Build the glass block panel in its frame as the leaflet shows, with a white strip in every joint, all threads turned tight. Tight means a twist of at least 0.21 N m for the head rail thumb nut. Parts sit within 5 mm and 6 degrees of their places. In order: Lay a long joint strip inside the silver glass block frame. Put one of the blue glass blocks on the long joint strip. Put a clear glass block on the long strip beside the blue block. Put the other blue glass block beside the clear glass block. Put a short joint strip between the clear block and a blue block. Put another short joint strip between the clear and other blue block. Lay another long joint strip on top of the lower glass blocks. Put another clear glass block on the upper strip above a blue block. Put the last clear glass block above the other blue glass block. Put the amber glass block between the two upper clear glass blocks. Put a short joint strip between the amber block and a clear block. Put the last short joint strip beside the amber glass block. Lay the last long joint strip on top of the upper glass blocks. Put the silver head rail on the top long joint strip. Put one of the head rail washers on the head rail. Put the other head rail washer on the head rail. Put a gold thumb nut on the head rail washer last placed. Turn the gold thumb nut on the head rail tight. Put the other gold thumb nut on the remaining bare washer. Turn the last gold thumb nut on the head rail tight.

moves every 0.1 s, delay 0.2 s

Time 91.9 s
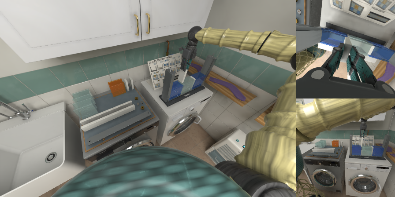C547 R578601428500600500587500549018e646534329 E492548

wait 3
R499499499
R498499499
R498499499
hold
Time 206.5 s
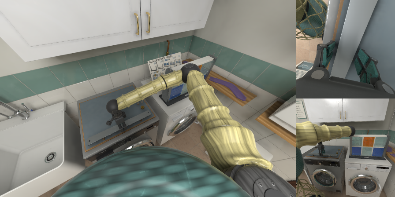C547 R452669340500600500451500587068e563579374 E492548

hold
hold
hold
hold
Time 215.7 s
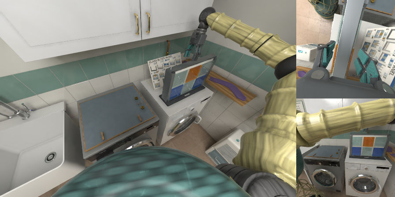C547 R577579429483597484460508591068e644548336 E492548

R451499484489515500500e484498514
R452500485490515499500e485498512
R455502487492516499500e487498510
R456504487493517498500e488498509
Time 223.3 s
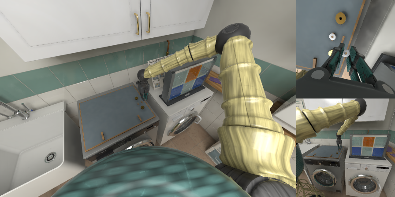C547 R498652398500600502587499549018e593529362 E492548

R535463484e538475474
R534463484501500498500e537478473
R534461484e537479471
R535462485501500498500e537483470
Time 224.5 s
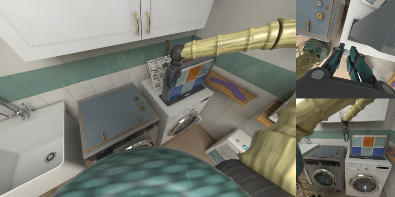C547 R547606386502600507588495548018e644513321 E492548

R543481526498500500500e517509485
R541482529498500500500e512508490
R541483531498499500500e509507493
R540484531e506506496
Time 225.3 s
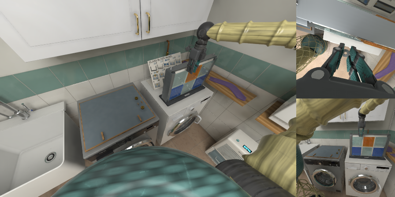C547 R584590409500600501587499549018e654520312 E492548

R539486534500500500500e496501506
R538488534e493501510
R537490536e490500513
R536491537e487499516
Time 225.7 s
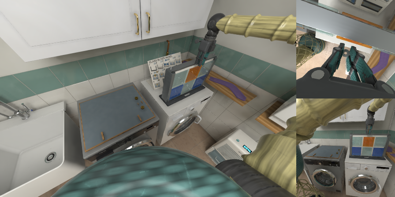C547 R600584422499600500587500549018e653521313 E492548

R536492539e485501520
R536493540e482502523
R535494540e480504525
R535495539e477506528
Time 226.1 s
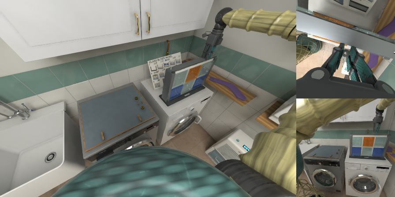C547 R618580440499600500587501549018e646521323 E492548

R535496539e473508532
R534498538501501499500e471513533
R531501535
R527504530
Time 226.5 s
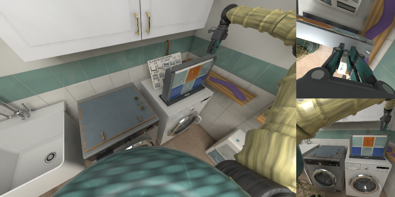C547 R634578457499600500587501549018e635525336 E492548

R519505523
R512504515
R505502507
hold
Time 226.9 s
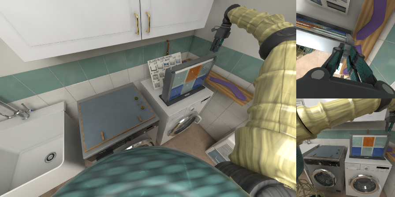C547 R643581467499600500587501549018e623533348 E492548

hold
hold
hold
hold
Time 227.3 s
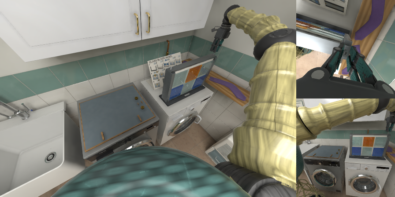C547 R644581467500600500587500549018e623533349 E492548

R498499500
hold
hold
hold
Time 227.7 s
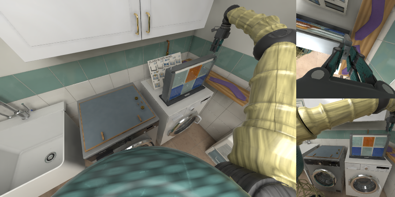C547 R643581467500600500587500549018e623533349 E492548

R500499499
R501501498
R502502496
R503502496
R503502496
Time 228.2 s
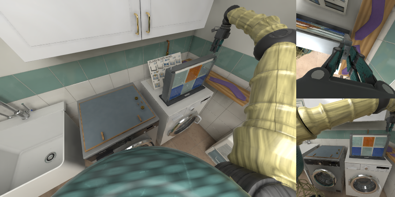C547 R644582467500600500587500549018e624533348 E492548

R502503496
R502503496
R502502496
R500503499
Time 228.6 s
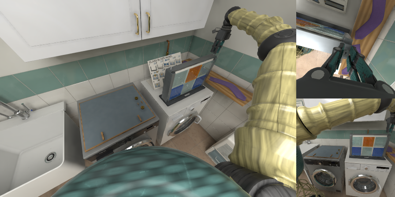C547 R646583465500600500587500549018e626533346 E492548

R498503501
R497504501
R499504499
R500505499500500500500
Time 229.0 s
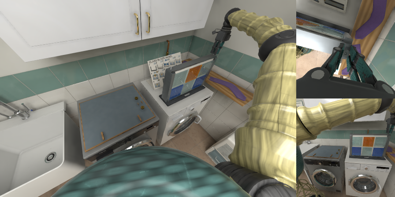C547 R646585465500600500587500549018e627533346 E492548

R499505499
R498505500
hold
hold
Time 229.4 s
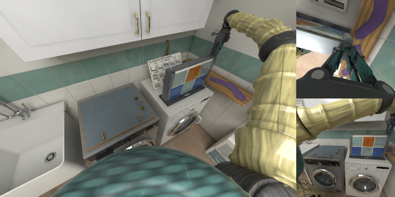C547 R646587465500600500587500549018e627534346 E492548

hold
hold
R499499499
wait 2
R500499499500500500516
R499498499
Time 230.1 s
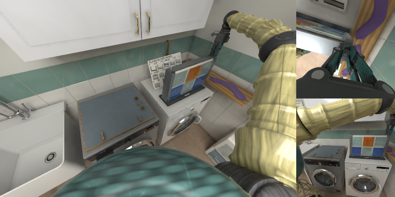C547 R646588465500600500587500549018e627534346 E492548

hold
hold
hold
hold
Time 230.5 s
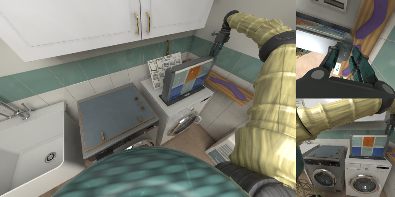C547 R646587465499600500587500549034e627534346 E492548

R499497499
R499490499
R498483499
R492480498
R484480496e502490494
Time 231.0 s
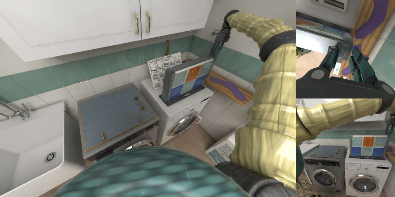C547 R646585465499600500587500549034e626533346 E492548

R473485492e509488487
R463491489500500499500
R454496487501500499500
R448500485
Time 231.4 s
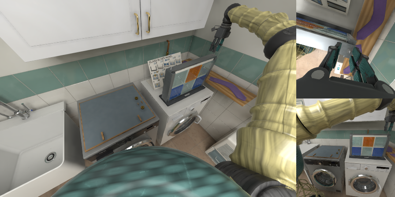C547 R637578463500600500587500549034e629527342 E492548

R448503484e507489489
R448504485e504492493
R448506485e501493495
R448507485500500501500e499493496
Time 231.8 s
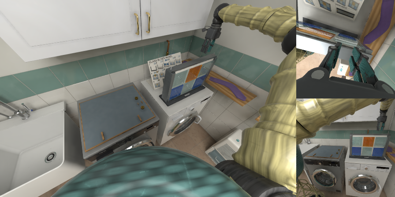C547 R616579457501600502587498549034e632521336 E492548

R449507484e498494498
R449507484e495493500
R449508484501500501500e494493501
R449509483e493493501
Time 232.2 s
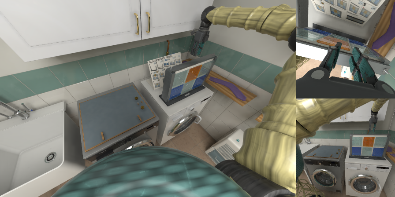C547 R593582450501600502587498549034e631517335 E492548

R449509482501500500500e492493502
R450510482501500500500e490493504
R450510481501500500500e489492504
R450510480502500500500e487492505
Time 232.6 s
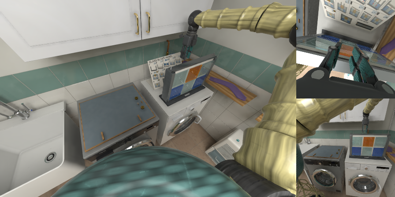C547 R574585444502600504587497548034e628515336 E492548

R451510480503500500500e486491504
R452510479503499499500e484491505
R453512479503499499500e483492506
R453515478503499500500e482493507
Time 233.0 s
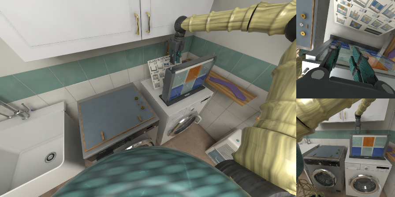C547 R552590436503600507587494548034e623511338 E492548

R455518478503500500500e482494508
R457521478503499501500e481496509
R459525478502499501500e481498510
R460528478502499501500e480502512
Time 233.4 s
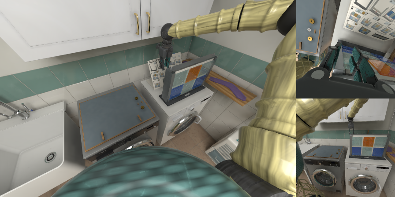C547 R530598426504599512587490549034e613507342 E492548

R462532480501500502500
R465535481499500502500
R468537481497500502500
R470540481496500501500e477516518
